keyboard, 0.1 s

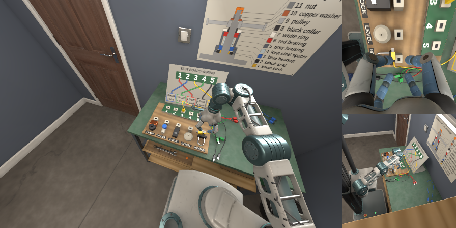R 210 589 365, 0 100 1, 90 -1 43, 51, tips 0 -35 158, 35 0 157, 0 35 157, -35 0 157. Base. Head 20 52. Camera 704, 0 79 61, 100 0 0

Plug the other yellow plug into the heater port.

> r8 x1
